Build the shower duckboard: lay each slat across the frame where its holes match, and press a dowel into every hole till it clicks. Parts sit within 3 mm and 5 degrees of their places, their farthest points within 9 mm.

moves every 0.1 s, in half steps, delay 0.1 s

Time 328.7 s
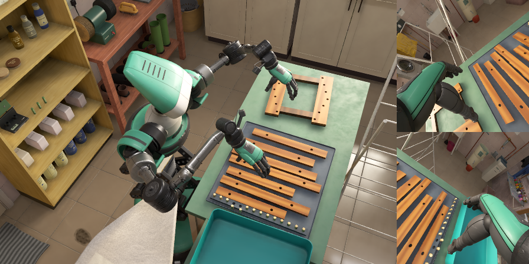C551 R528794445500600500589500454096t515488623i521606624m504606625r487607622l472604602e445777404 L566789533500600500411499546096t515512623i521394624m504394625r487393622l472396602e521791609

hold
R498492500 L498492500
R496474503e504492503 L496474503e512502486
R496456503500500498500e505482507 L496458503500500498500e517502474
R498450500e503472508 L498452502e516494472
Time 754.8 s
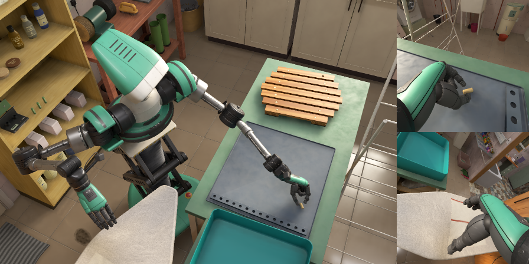C551 R392799402501600500567499426096t515488623i521606624m504606625r488607622l472604602e308789455 L584861439510581443402497478009t515470625i515436625m507456574r490460566l479461560e514826536

L500512500
L500510500
L500508500
hold
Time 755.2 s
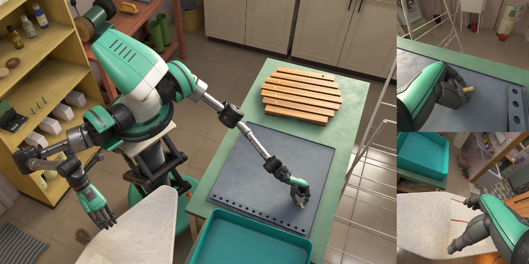C551 R392799402501600500567499426096t515488623i521606624m504606625r488607622l472604602e308789455 L584862439511581443402497478009t515470625i516437625m507456574r490460566l479461560e513827536

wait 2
L500502500t500494500i500503501
L500500500
Lt499494500i500505500
Lt500496499i501505499
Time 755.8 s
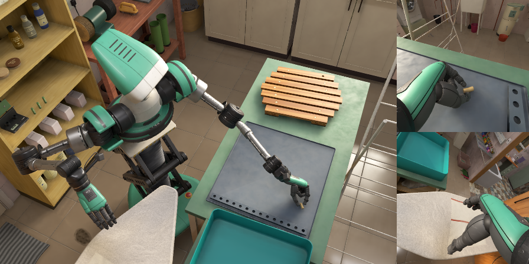C551 R392799402501600500567499426096t515488623i521606624m504606625r488607622l472604602e308789455 L584862439511581443402497478003t515466625i516439626m507456574r490460566l479461560e513827536

Lt500497499i501505499m500500498r500500498l500500498
Lt500497499m500500497
Lr500500497l500500498
Li500503499m500500498
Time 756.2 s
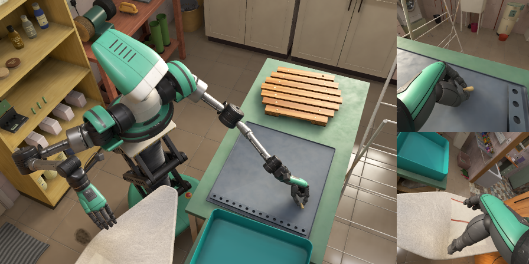C551 R392799402501600500567499426096t515488623i521606624m504606625r488607622l472604602e308789455 L584862439510581443402497478000t515464624i516442626m507456572r490460564l479461558e513827536

Ll500500499
hold
L500498500
L499488503
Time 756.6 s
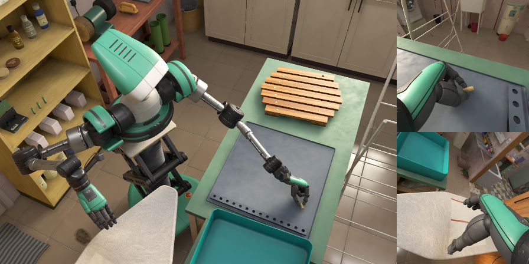C551 R392799402501600500567499426096t515488623i521606624m504606625r488607622l472604602e308789455 L584862439510581443402497478000t515464624i516442626m507456571r490460563l478461557e513827536

L498478505504502500500
L498480513513504500500
L495488521521508498500
L494494526529510496500
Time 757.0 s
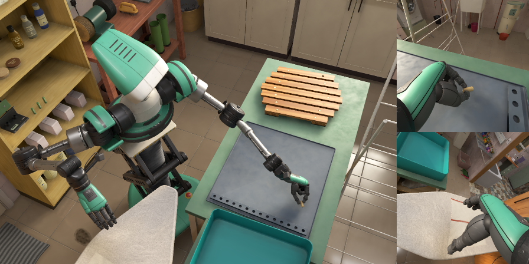C551 R392799402501600500567499426096t515488623i521606624m504606625r488607622l472604602e308789455 L583859441510585448402499480000t515464624i516442626m507456571r490460563l478461557e515825537

L494496531534512495500e514482509
L493496533536512494500
L492496536536512494500
L491496534537512496500
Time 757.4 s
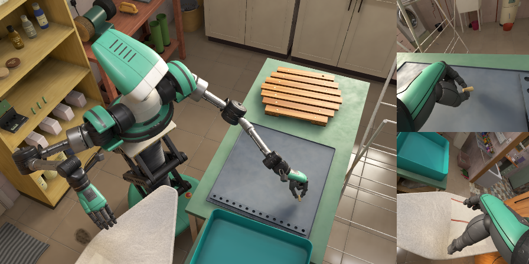C551 R392799402501600500567500426096t515488623i521606624m504606625r488607622l472604602e308789455 L582859448510595469401506489000t515464624i516442626m507456571r490460563l478461557e517822539

L490496532538512495500
L493498533538512495500
L493498533536512494500
L491498534536512494500
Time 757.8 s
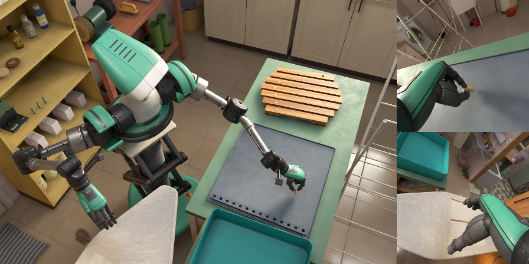C551 R392799402501600500567499426096t515488623i521606624m504606625r488607622l472604602e308789455 L580858456511599494401511500000t515464624i516442626m507456571r490460563l478461557e518820539

L491498534536512494500
L491498534537512496500
L490498532537512496500
L490500532536512494500
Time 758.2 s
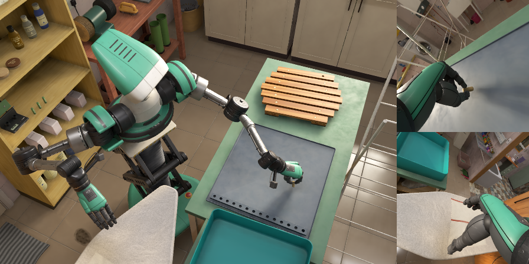C551 R392799402501600500567499426096t515488623i521606624m504606625r488607622l472604602e308789455 L578858465516597519402513512000t515464624i516442626m507456571r490460563l478461557e519819540

L491502534536512494500
L491500534537512496500
L491500534537512496500
L491500534537512494500
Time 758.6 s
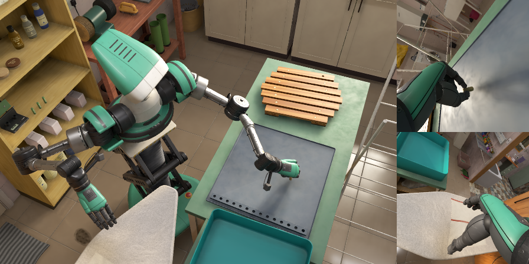C551 R392799402501600500567499426096t515488623i521606624m504606625r488607622l472604602e308789455 L577858473522588542404512524000t515464624i516442626m507456571r490460563l478461557e520818541

L491502534537512494500
L489502535536512494500
L489502535534510495500e507492512
L492502532532510496500
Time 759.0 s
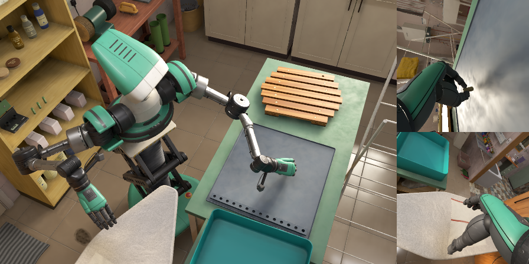C551 R392799402501600500567500426096t515488623i521606624m504606625r488607622l472604602e308789455 L575858481530573561407508536000t515464624i516442626m507456571r490460563l478461557e521817544

L493500529530510497500
L493502522523508497500
L497500515515504499500
hold
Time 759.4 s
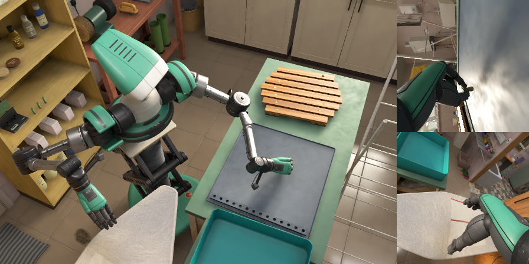C551 R392799402501600500567499426096t515488623i521606624m504606625r488607622l472604602e308789455 L574858487536560572410503542000t515464624i516442626m507456571r490460563l478461557e522817546

L499500503
hold
hold
L500504500
L498506501
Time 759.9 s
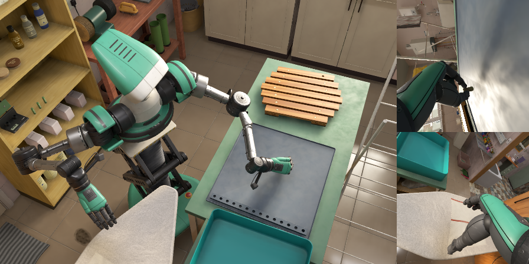C551 R392799402501600500567499426096t515488623i521606624m504606625r488607622l472604602e308789455 L574858487536558573410502543000t515464624i516442626m507456571r490460563l478461557e522817546

L497508499t501497499
L500506500
L500504500
hold
